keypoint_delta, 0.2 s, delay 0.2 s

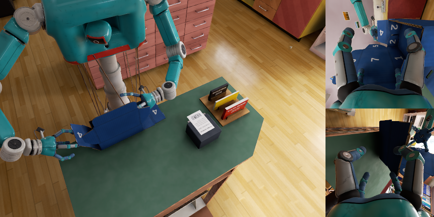R -381 842 418, 69 60 40, 72 -57 -39, 80, tips 0 -47 124, 47 0 123, 0 46 123, -47 0 123. L -147 804 576, -87 6 -49, -30 72 62, 126, tips 0 71 123, 72 0 123, 0 -72 123, -72 0 123. Base. Camera 918, 1 81 59, 100 -1 0

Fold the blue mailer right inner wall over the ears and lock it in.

R514492506493506499501502497t500500500i500500500m500500500r499500500 L510528505489466491512479504t500503499i500500500m500500500r474500485 B500500500
